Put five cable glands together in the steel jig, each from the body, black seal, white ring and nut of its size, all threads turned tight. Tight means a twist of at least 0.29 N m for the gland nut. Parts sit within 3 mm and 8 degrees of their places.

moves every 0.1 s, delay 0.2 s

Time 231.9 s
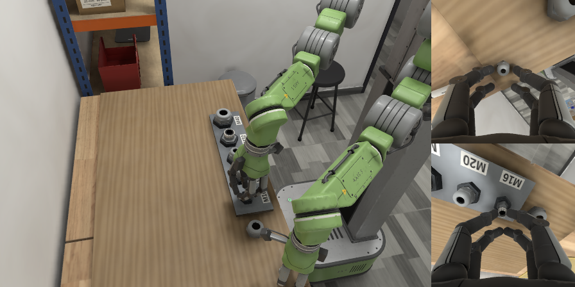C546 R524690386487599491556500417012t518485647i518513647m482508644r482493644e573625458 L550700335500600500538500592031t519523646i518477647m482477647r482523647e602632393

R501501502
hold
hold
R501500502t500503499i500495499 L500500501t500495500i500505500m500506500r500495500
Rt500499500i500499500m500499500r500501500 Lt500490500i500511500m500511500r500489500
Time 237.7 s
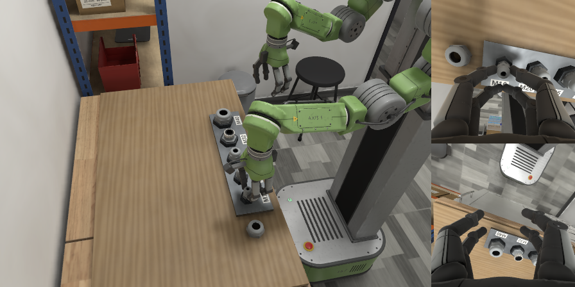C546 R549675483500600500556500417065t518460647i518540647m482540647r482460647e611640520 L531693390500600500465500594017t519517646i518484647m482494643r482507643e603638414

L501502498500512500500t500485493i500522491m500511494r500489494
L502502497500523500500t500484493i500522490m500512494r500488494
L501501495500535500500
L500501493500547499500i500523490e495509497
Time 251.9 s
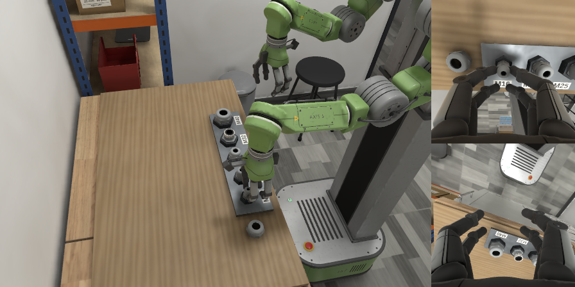C546 R549675483500600500556500417065t518460647i518540647m482540647r482460647e611640520 L531693389500600500479500598017t519517646i518484646m482490643r482510643e604635414

L501501499500512500500
L501501497500523500500
L501501495500534500500
L499501493500545500500
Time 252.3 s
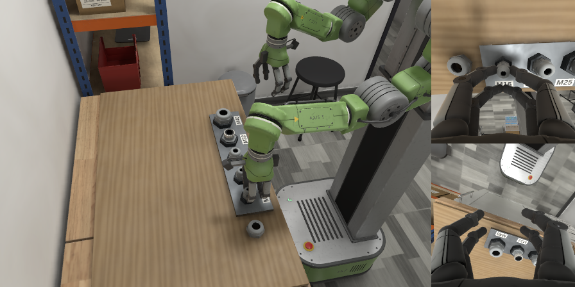C546 R549675483500600500556500417065t518460647i518540647m482540647r482460647e611640520 L531693389500600500487500599016t519516646i518484646m482494642r482506642e604636414

L498501492500553500500
L496501493500557500500
L495502494500559500500
Re500499500 L494502495500559500500e491511496
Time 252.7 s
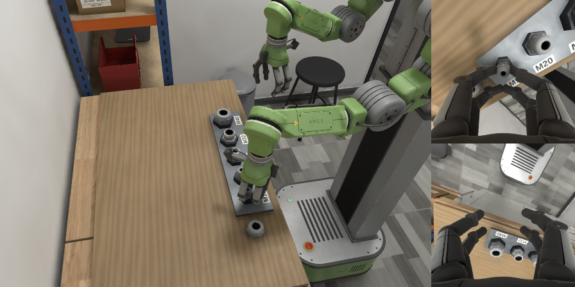C546 R549675483500600500556500417065t518460647i518540647m482540647r482460647e611640520 L530693386500600500554500584016t519516646i518484646m482494642r482506642e603638413

L493501497500559500500
L492501498499559500500
L492502500499559500500
L492502502500558500500
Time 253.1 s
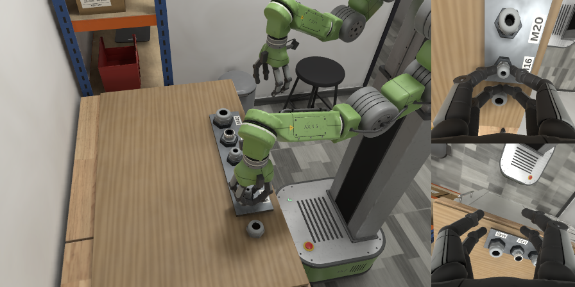C546 R549675483500600500556500417065t518460647i518540647m482540647r482460647e611640520 L528693384500600501599500517016t519516646i518484646m482494642r482506642e599641411

L493502504500558500500
L494502506500559500500
L495502507500559500500
L497502508500558500500
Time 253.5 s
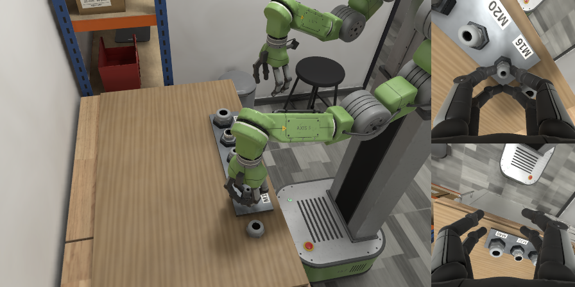C546 R549675483500600500556500417065t518460647i518540647m482540647r482460647e611640520 L524693385500600500579500439016t519516646i518484646m482494642r482506642e595644410

L498502509500558501500
L500502509500559501500
L502502509500559500500
L504502509500559500500
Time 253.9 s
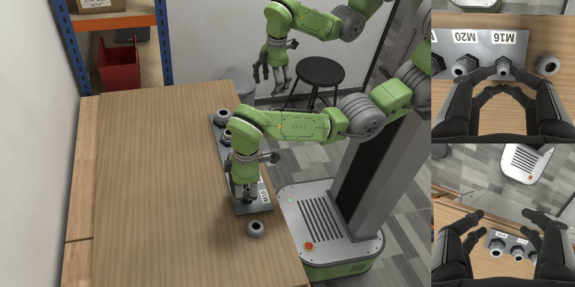C546 R549675483500600500556500417065t518460647i518540647m482540647r482460647e611640520 L522693388500600500509500400016t519516646i518484646m482494642r482506642e594646411

L505502508500559500500
L507502507500559500500
L508502506500558500500
L509502504501558500500
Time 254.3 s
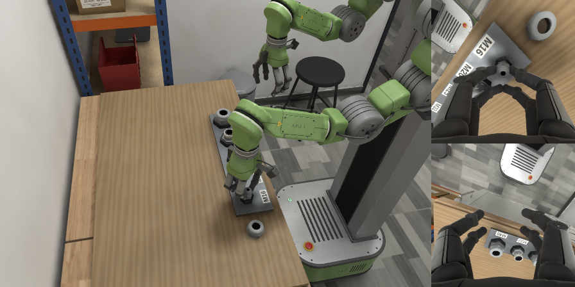C546 R549675483500600500556500417065t518460647i518540647m482540647r482460647e611640520 L523693391500600500432500427016t519516646i518483646m482494642r482506642e595649412

L510502502501557500500
L509502500500551500500
L508502499500543500500
L506502499500531500500
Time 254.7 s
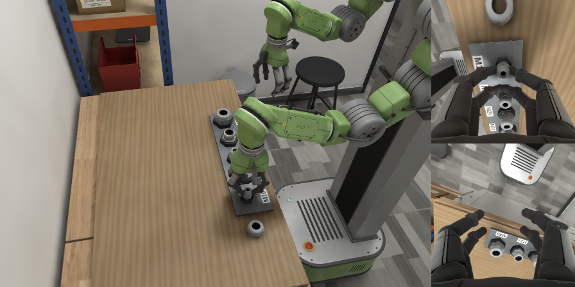C546 R549675483500600500556500417065t518460647i518540647m482540647r482460647e611640520 L527693393500600500400500499016t519516646i518484646m482494642r482506642e597653413

L504502499501520500500
L503502499501510500500
L502502500
hold
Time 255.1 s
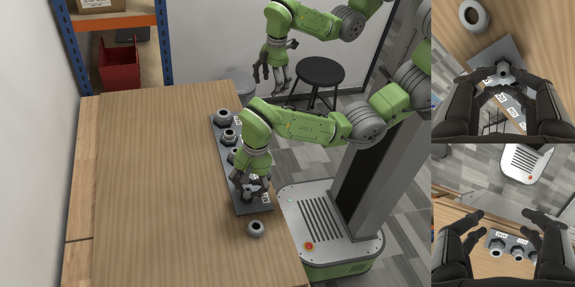C546 R549675483500600500556500417065t518460647i518540647m482540647r482460647e611640520 L528693392499600500407500537016t519516646i518484646m482494642r482506642e599655414

L501502500500500499500
hold
hold
Lt500489496i500517494m500507497r500493497
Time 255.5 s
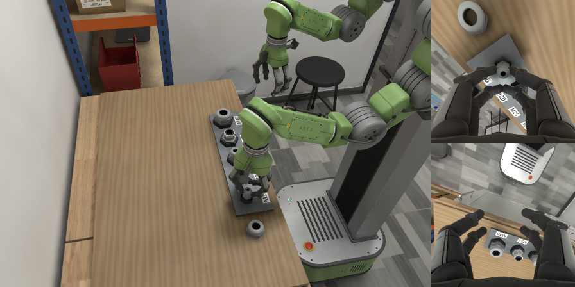C546 R549675483500600500556500417065t518460647i518540647m482540647r482460647e611640520 L528694392500600500408500538016t519516646i518484646m482494642r482506642e599655413

L501501500t500496499i500506498m500502499r500497499
L501500500t500501500i500499500m500499500r500501500
L501500500t500501500i500499500m500499500r500501500
L501499500500496500500t500502500i500499500m500499500r500502500
L500498501500490500500t500502500i500498500m500498500r500502500
L498496502500478500500t500503500i500497500m500497500r500503500
L496496502500466500500
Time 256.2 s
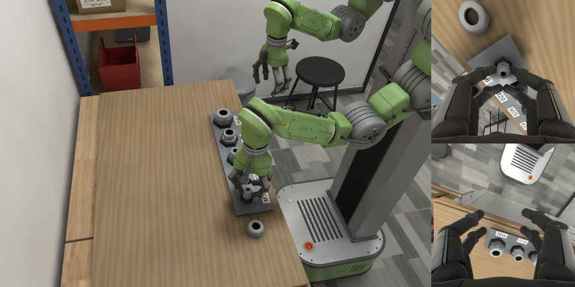C546 R549675483500600500556500417065t518460647i518540647m482540647r482460647e611640520 L528693392500600500406500534021t519518646i518481646m482492642r482508642e598655413

L494497500500454500500i500499500m500492502r500508502
L493499499500447500500t500501500i500499500m500491503r500509503
L492499497500443500500m500491503r500509503
L493499496500442500500m500494502r500507502
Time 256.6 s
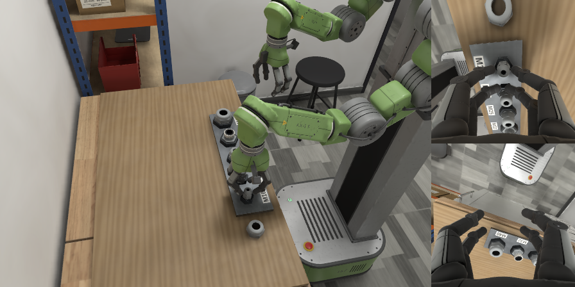C546 R549675483500600500556500417065t518460647i518540647m482540647r482460647e611640520 L526692392501600500402500482026t519521646i518479646m482487643r482513643e597652413

L494498494500441501500
L496499494500441501500m500497501r500503501
L498499493500441500500
L499499492500441500500
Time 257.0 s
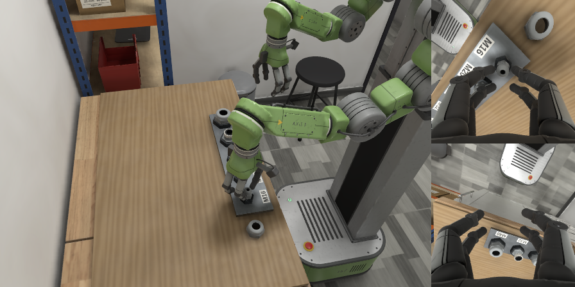C546 R549675483500600500556500417065t518460647i518540647m482540647r482460647e611640520 L523692390500600500447500415027t519521646i518478646m482480646r482521646e595647412

L501499491499442500500e499493497
L503499492500442500500e501494497
L505499492500441500500e502495498
Re500501500 L506499493500441500500e504493498
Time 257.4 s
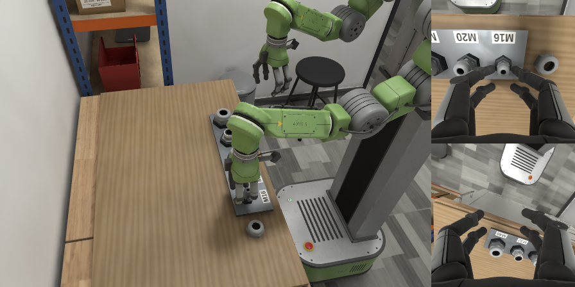C546 R549675483500600500556500417065t518460647i518540647m482540647r482460647e611640520 L522692387500600500528500404027t519521646i518478646m482478646r482522646e594643411

L508500495500442500500
L509499496500442500500
L510499498500442500500
L509499500500442500500
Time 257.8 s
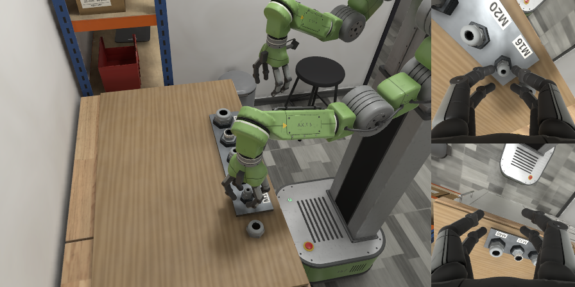C546 R549675483500600500556500417065t518460647i518540647m482540647r482460647e611640520 L525692384500600500591500458027t519521646i518478646m482478646r482522646e596640410

L509500502500441500500
L509500504500441500500
L509499505500442500500e508498504
L508499506500442500500
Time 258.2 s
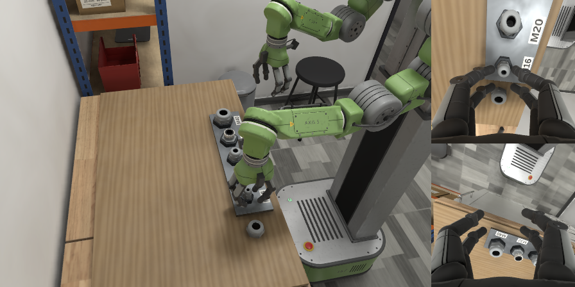C546 R549675483500600500556500417065t518460647i518540647m482540647r482460647e611640520 L528692384500600500592500539027t519521646i518478646m482478646r482522646e600637411

L506500508500441500500
L504501509500443500500e504499503
L503502508500449500500e502504503
L501502507500458500500t500498500i500502500m500502500r500498500e501503502
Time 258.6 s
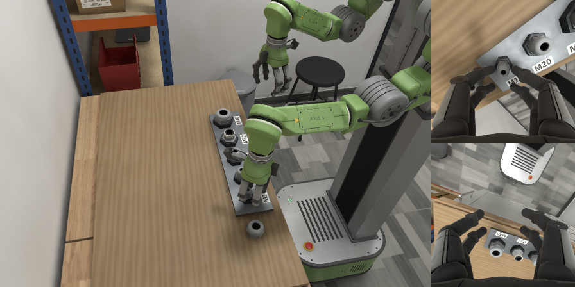C546 R549675483500600500556500417065t518460647i518540647m482540647r482460647e611640520 L531692387500600500532500595027t519521646i518478646m482478646r482522646e603635413

L500500505500470500500t500492500i500508500m500508500r500492500e500499501
L500500503500480500500t500496500i500503500m500503500r500497500e499500500
L501500501500490500500t500495498i500507498m500507498r500493498
Lt500490496i500515494m500514495r500486495
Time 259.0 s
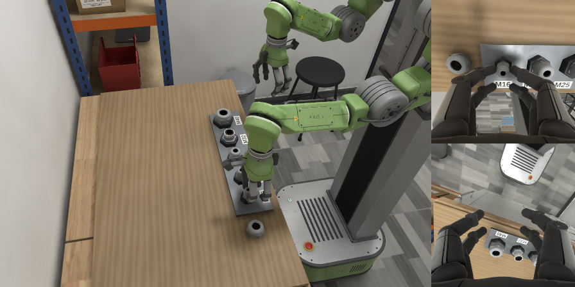C546 R549675483500600500556500417065t518460647i518540647m482540647r482460647e611640520 L531693389500600500479500598020t519517647i518481647m482482646r482518646e604635414

L501501500t500485493i500522490m500521490r500479490
L501501500500501500500i500521491m500516493r500483493
L501501500500506500500t500484493i500522491m500511495r500489495
L501502499500513500500t500484494
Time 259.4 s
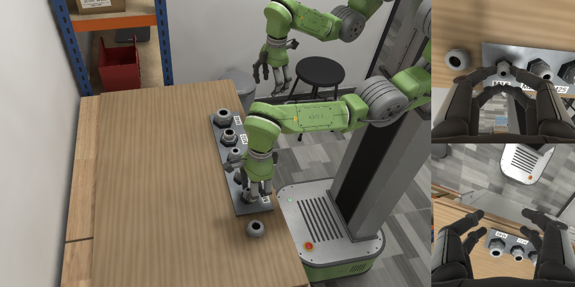C546 R549675483500600500556500417065t518460647i518540647m482540647r482460647e611640520 L531693389500600500473500596016t519516646i518484645m482494642r482506642e604636414

L501502496500525500500
L501501494500536500500
L500501493500549500500
L498502492500558500500
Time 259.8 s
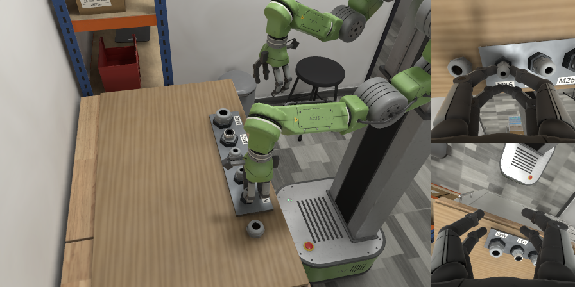C546 R549675483500600500556500417065t518460647i518540647m482540647r482460647e611640520 L531694388500600500498500600016t519516646i518484645m482494642r482506642e604636414

L496502492500563499500
L494502493500563499500
L493502495500563500500
L492502497500563500500
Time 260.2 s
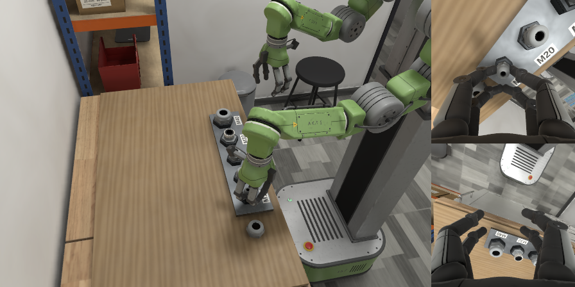C546 R549675483500600500556500417065t518460647i518540647m482540647r482460647e611640520 L530694385500600500572500570016t519516646i518484646m482494642r482506642e602639412

L492502499500563500500
L491502501500563500500
L492502503500563500500
L493502505499562500500
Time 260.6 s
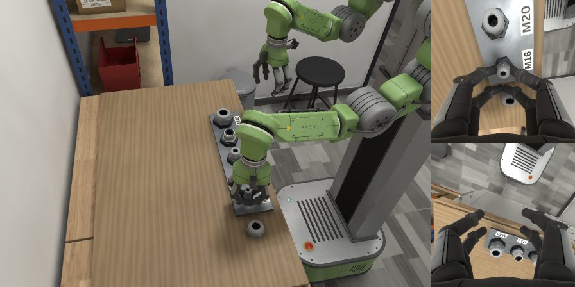C546 R549675483500600500556500417065t518460647i518540647m482540647r482460647e611640520 L526694384500600501599500488016t519516646i518484646m482494642r482506642e598641411

L494502506499555501500
L496502506500545500500
L498502505500532500500
L499502503500521500500
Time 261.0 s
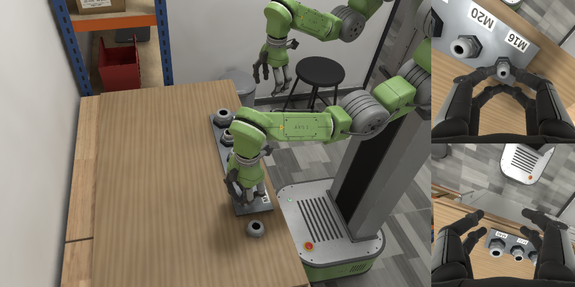C546 R549675483500600500556500417065t518460647i518540647m482540647r482460647e611640520 L523694385500600500559500419016t519516646i518484646m482494642r482506642e595644411

L500502502500511501500
hold
L501502501500501500500
hold
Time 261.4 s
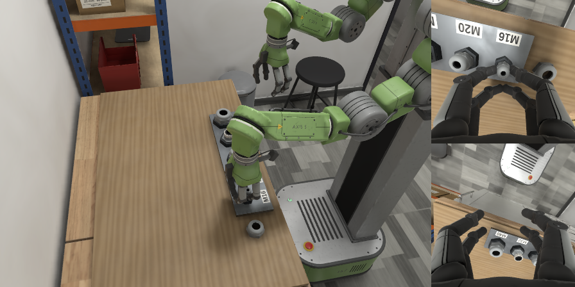C546 R549675483500600500556500417065t518460647i518540647m482540647r482460647e611640520 L523694386500600500536500407016t519516646i518484646m482494642r482506642e594645411

hold
L500502501500502500500t499481491i500526488m500515492r500485492
L500503501500504501500t499471484i500539477m500527482r500473482
L500503501500507501500t499468481i500543472m500531478r500469478
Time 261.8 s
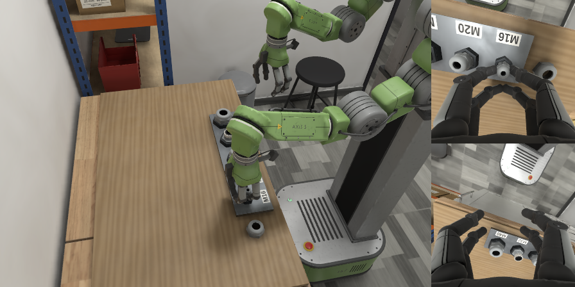C546 R549675483500600500556500417065t518460647i518540647m482540647r482460647e611640520 L523694386501600500535500406016t519516646i518484646m482494642r482506642e594645411

L500504502500511500500t499467481i500544471m500531477r500468477
L500504503500517500500t500468481
L500504504500523500500m500531478
L500504505500525500500
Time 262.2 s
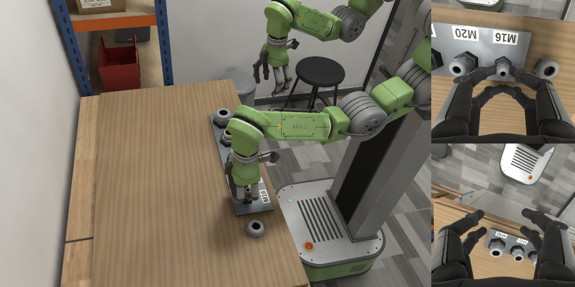C546 R550675483500600500556500417065t518460647i518540647m482540647r482460647e611640520 L522694387501600500523500403015t518515645i518484645m482495641r482505642e594645411

L501504505500526500500
L501504505501526501500
L502504505501526501500
L502504504500525500500
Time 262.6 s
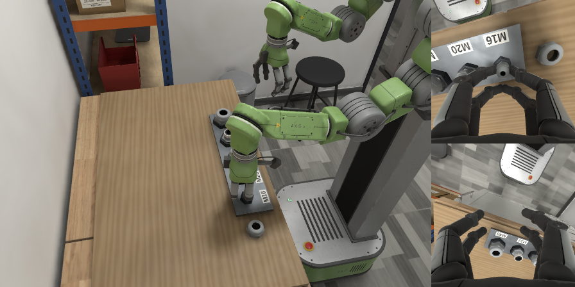C546 R549675483500600500556500417065t518460647i518540647m482540647r482460647e611640520 L522694388501600500489500401015t520515645i518484645m482495642r482505642e594646411

L503505504500526500500
L503505504500526500500
L503504504500526500500
L504504504501526500500
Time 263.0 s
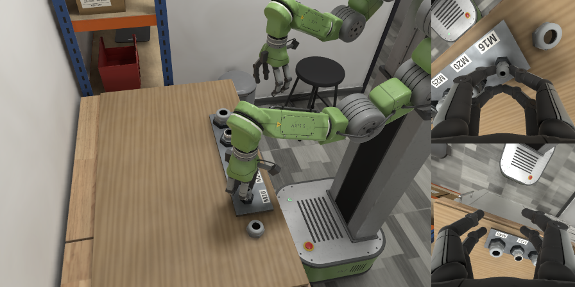C546 R549675483500600500556500417065t518460647i518540647m482540647r482460647e611640520 L523694390500600500455500411015t520514645i518484645m482495642r482505642e594648412

L504505503501526500500
L504505503500523500500
L504504502500519500500
L504505501501515500500t497469482i501545471
